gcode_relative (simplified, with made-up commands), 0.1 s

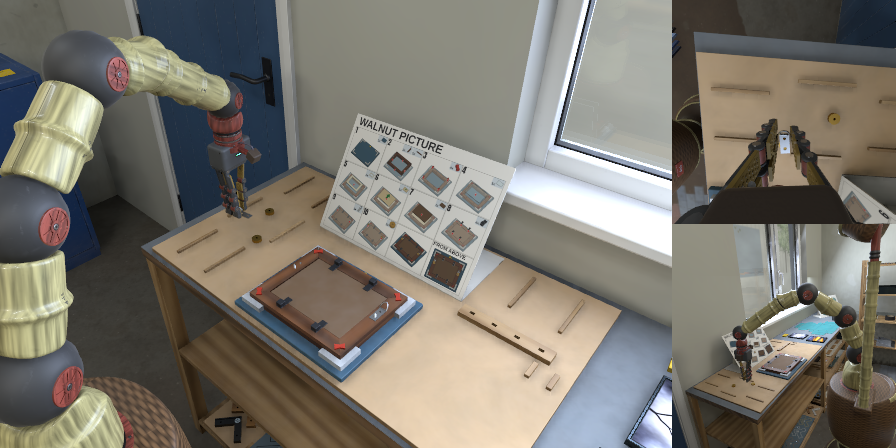R 614 277 879, 0 1 -100, 100 9 0, 19. Camera -37 -628 1597, 61 54 -58, 66 -75 -2

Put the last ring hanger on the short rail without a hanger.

G91 G1 X-0.7 Y-18.2 Z-0.2 A0.3 B-0.2 C-8.5 S9.9
